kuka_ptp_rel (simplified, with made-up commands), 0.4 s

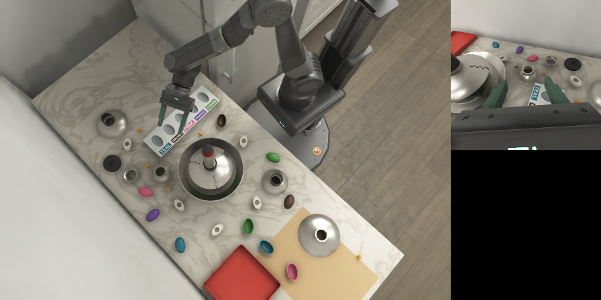R joints 29 32 91 72 51 72, 580 -125 174, 71 45 -54, 54 -84 0, 68. Torso joints 412. Camera 672 336 1266, -17 -24 -96, -81 59 0

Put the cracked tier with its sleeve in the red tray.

PTP_REL {A1 -6.62, A2 -6.71, A3 8.39, A4 0.96, A5 0.18, A6 -2.59}
GRIP(70.9)
